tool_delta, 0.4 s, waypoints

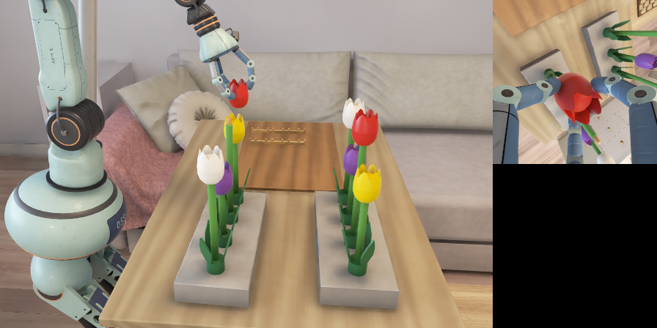R -27 344 1096, 41 89 -17, 43 -36 -83, 42, tips 0 -27 145, 25 15 145, -27 16 146. Base. Camera 665, -1 45 89, 100 1 0

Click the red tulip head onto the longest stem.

R424636462494491516485t500530484i461479474m540477472 B500500500
